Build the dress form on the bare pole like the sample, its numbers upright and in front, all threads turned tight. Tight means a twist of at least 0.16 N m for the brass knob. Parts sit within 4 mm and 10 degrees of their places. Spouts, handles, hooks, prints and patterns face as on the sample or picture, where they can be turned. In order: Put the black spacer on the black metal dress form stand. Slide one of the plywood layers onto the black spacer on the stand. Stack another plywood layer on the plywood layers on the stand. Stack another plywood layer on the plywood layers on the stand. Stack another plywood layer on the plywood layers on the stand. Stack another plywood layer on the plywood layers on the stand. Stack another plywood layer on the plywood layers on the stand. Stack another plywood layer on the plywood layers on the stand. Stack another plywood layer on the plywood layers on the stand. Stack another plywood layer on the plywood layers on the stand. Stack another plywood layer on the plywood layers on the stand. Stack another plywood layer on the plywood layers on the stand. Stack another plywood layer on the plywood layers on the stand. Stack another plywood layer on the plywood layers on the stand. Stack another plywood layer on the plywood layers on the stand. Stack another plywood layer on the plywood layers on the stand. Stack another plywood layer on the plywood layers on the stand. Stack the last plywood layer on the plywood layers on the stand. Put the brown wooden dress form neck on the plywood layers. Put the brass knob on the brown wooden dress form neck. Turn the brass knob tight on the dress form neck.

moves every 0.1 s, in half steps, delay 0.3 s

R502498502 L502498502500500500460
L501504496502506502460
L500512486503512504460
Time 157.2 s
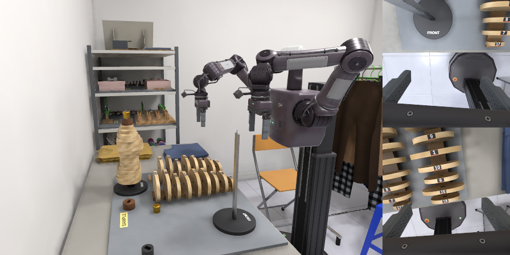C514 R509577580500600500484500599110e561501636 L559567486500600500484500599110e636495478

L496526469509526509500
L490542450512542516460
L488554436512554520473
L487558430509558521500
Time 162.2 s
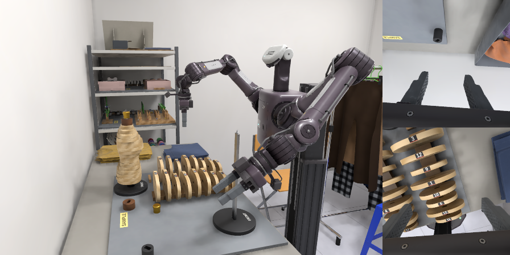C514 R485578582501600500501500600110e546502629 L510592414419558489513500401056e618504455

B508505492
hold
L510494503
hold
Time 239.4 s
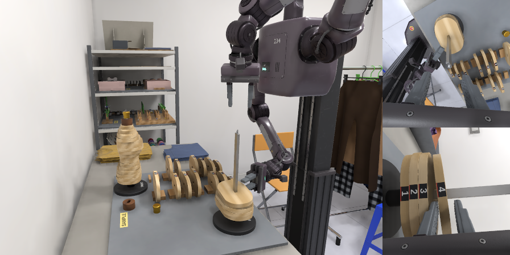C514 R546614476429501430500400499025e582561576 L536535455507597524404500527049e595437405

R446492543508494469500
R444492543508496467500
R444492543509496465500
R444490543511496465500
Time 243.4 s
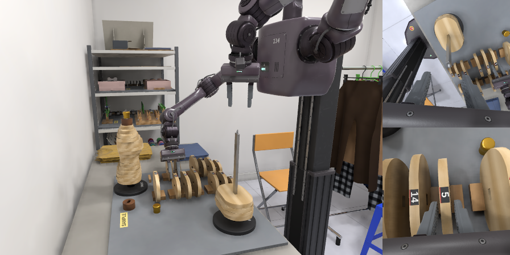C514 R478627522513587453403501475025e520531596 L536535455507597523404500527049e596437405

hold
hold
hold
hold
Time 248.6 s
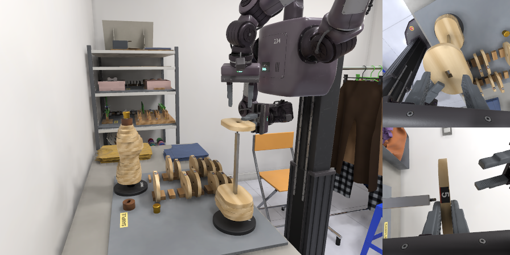C514 R542552471428501431499400500015e573558590 L536535455506597524404500527049e595437405

hold
R502504502
R501510504
R501516504
R501522504
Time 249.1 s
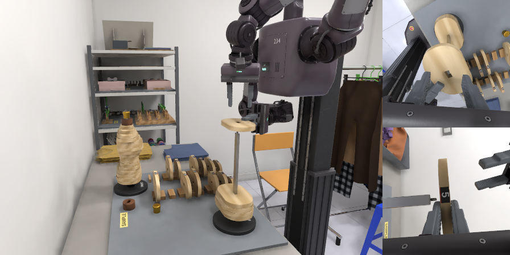C514 R542552471428501431499400500015e573558590 L536535455507597524404500527049e595437405

R503526504
R503532504500502500500e497500496
R502552502
R504576503
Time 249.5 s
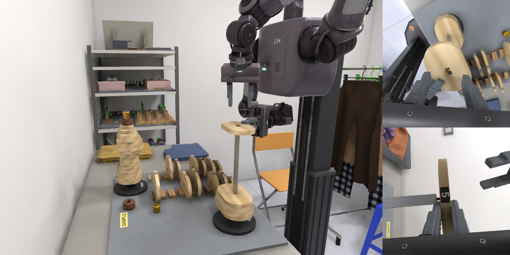C514 R542556471428501431499400500015e573558591 L536535455507597524404500527049e595437405

R504590503
R504598503
R503602504
R504604503
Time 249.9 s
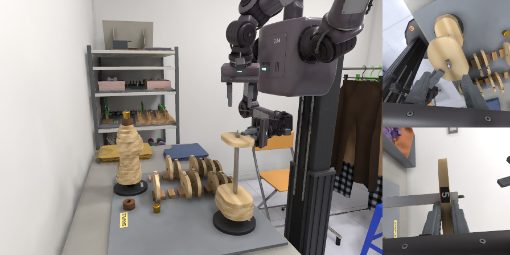C514 R542568472427501431499400500015e573558590 L536535455507597524404500527049e595437405

R504606503
R504600503
R504576503
R504550503500500500510
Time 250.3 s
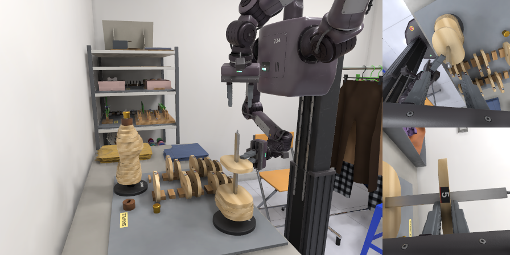C514 R542591472427500431500400500015e577559585 L536535455507597524404500527049e595437405

R503524504
hold
hold
hold
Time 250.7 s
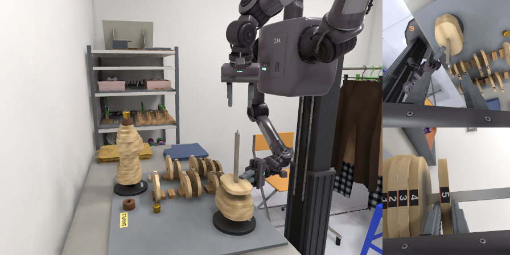C514 R542608472427500431500400500015e582560576 L536535455507597524404500527049e595437405

hold
R514502514500496500500
R529508528500494500500e495498522
R536506545500494498500
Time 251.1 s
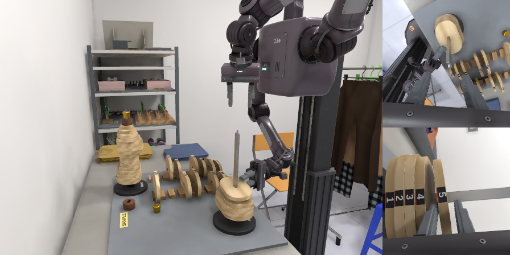C514 R543609472427501431500400500025e583560576 L536535455506597524404500527049e595437405

R531502555501494494500
R511500566504496482500
R488500573506500473500
R476500575506502467500
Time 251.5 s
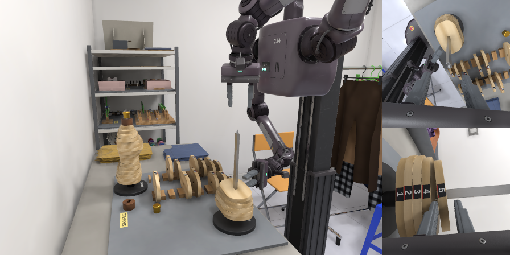C514 R548610477430502429499400499025e582560581 L536535455507597524404500527049e595437405

R472500577508502467500
R472500577508500467500
R471500579509500465500
R469500579509500465500
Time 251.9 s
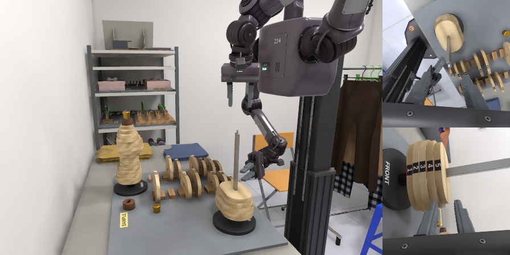C514 R547610492432518429480402495025e577554599 L536535455507597524404500527049e595437405

R469502581508500467500e447430568
R465504582508502467500
R463504584510502467500
R463502584510500467500
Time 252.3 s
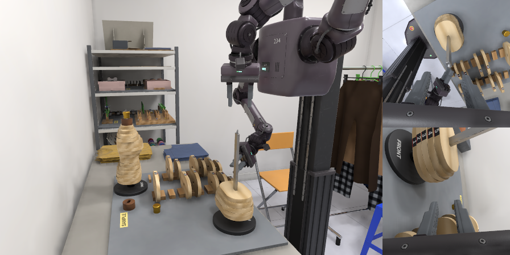C514 R540611510440540431454412489025e568542618 L536535455507597524404500527049e595437405

R463502584509500465500
R462504586509500465500
R460506586511500465500
R463506584511500465500
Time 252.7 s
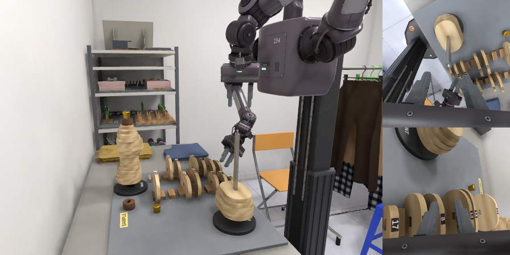C514 R532612528452559435433427483025e557523631 L536535455507597524404500527049e595437405

R465506582509500465500
R467508580511500465500
R470510577511500465500
R472510575511500465500
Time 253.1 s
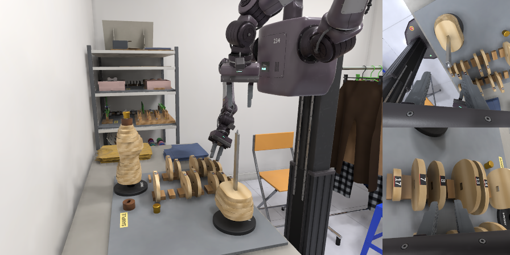C514 R523613547470574440417449479025e550503637 L536535455507597523404500527049e595437405

R472510573510498467500
R475510567510498467500
R480508560510500469500
R486506543509500477500
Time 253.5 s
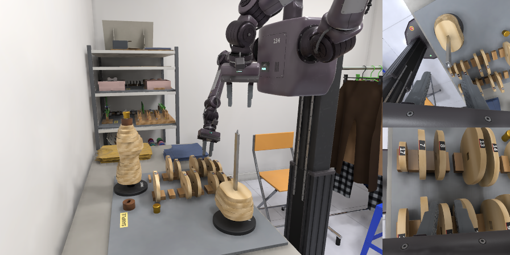C514 R515615565491584446406475476025e548495638 L536535455507597523404500527049e595437405

R493504525506500487500
R498500512503500494500
hold
hold
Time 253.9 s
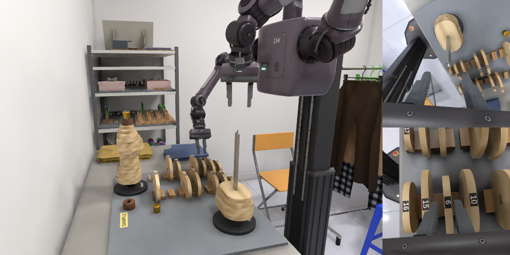C514 R510617578510587452403497475025e546498637 L536535456507597523404500527049e595437405

hold
hold
hold
R503500496
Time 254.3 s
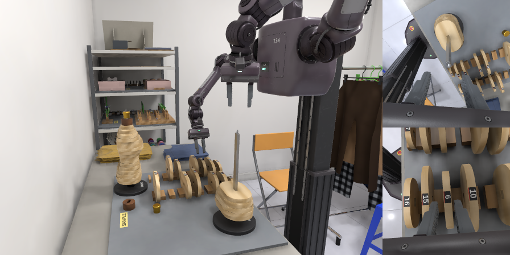C514 R509617580512587453403500475025e545499636 L536535456507597523404500527049e595437405

hold
R503498496
hold
hold
R502498500
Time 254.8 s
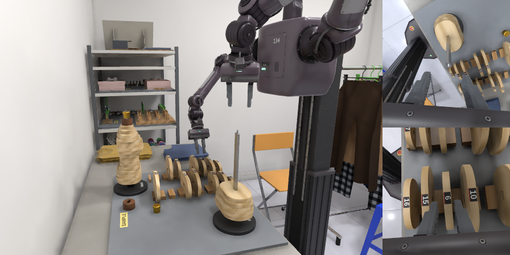C514 R509617579512587453403500475025e545500636 L536535456507597523404500527049e595437405

R502504500
R502514498
R503530496
R501546496
R501546496
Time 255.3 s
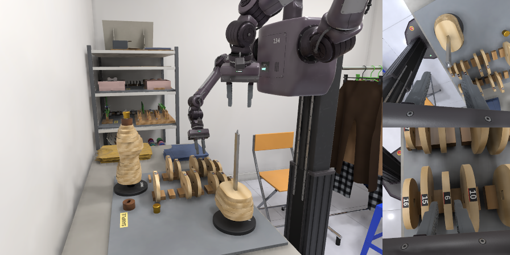C514 R509618579512587453403500475025e545500636 L536535456507597523404500527049e595437405

R501534496
R502520498
hold
hold
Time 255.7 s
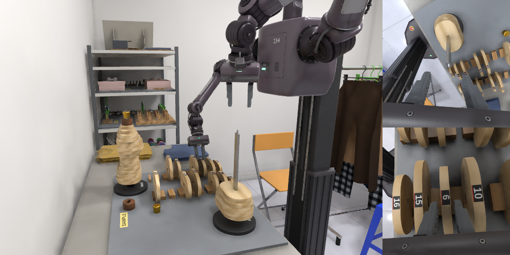C514 R509627578513587452403500475025e544508634 L536535456507597523404500527049e595437405

R502498498500500500475
hold
hold
hold
hold
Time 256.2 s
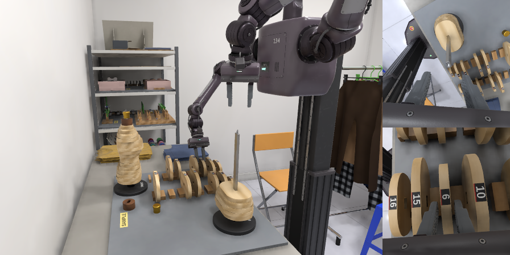C514 R509629578513587453403500475025e544510633 L536535456507597523404500527049e595437405

hold
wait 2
R502484498
R502464498
R503436496
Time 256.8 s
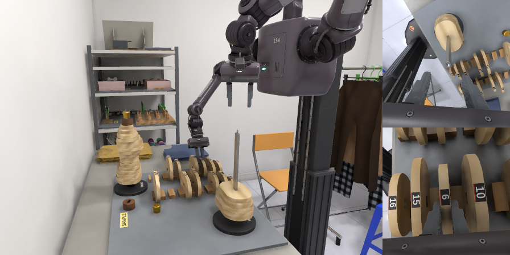C514 R509629578513587453403501475015e544510633 L536535456507597523404500527049e595437405

R505416491500500502500
R510414483497498506500
R516424474494496511500
R523442463490496517500
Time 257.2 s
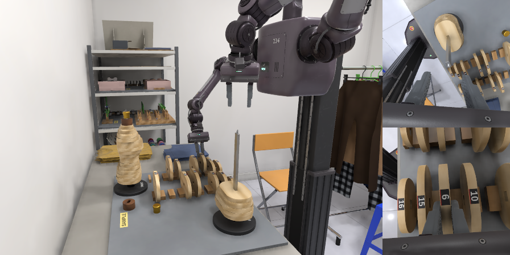C514 R509619578512587453403500475015e545504635 L536535456507597523404500527049e595437405

R530458456487496522500
R533470448484494528500
R536476444484492530500
R538476442484492532500
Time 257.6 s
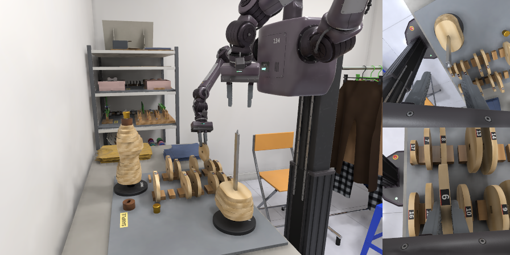C514 R513605571505586449404489473015e548489639 L536535456507597523404500527049e595437405

R538476441482494532500
R536474440482494532500
R534472440484494532500
R532468438484496532500
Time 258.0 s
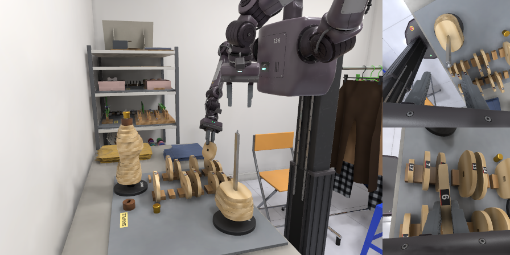C514 R520599559488578439412464471015e550482639 L536535456507597523404500527049e595437405

R531462435484498532500
R525458435486500532500
R523456432486502532500
R521450430486504532500
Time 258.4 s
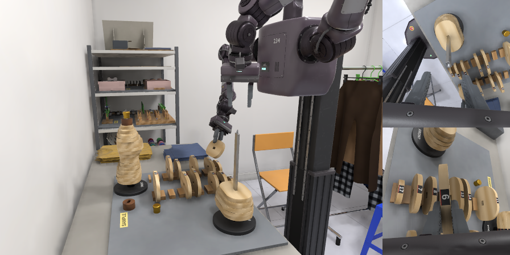C514 R527593545473565429425440474015e550486639 L536535455507597523404500527049e595437405

R517444430486504532500
R516442427486504532500e510580483
R512438425485506534500
R508432422485508534500
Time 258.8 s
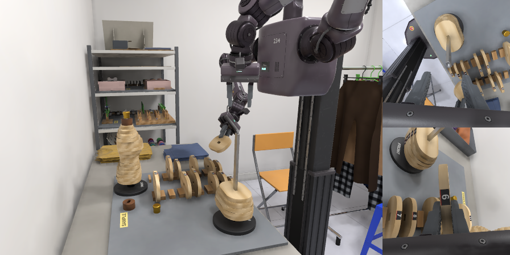C514 R532583530458549424441421482015e551497639 L536535455507597523404500527049e595437405

R509430420486510532500
R509428420486510532500
R508426422486510532500
R508426422486510532500
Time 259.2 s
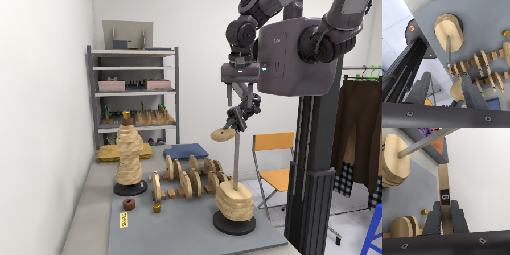C514 R534569513444528422463407494015e555516634 L536535455507597523404500527049e595437405

R511432421488510531500
R515452419495510526500e530580409
R519472418499508520500e529570403
R525498419506506513500e535558406
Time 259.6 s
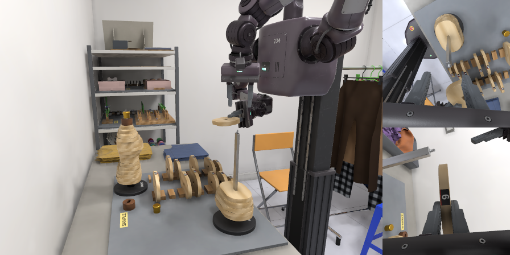C514 R535553496433505426486401506015e563538621 L536535455507597523404500527049e595437405

R528518425511506506500e538544412
R525520445510504501500
R517514466506502499500
R508508487504500499500
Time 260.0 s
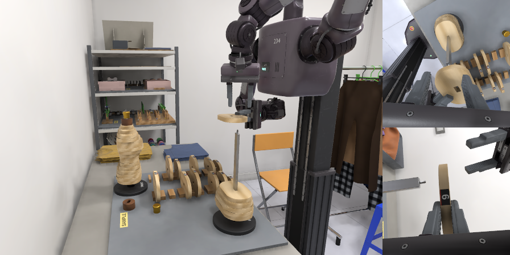C514 R539549477429497430500400504015e570554600 L536535455507597524404500527049e595437405

hold
hold
hold
hold
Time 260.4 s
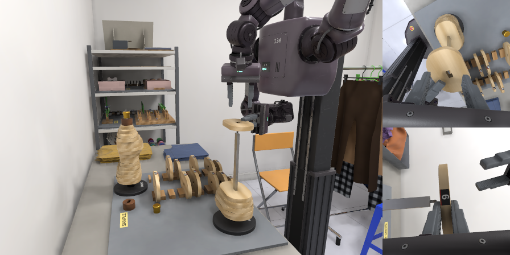C514 R542552470428501431499400499015e575558590 L536535455506597524404500527049e595437405

hold
R503498504
hold
R501498506
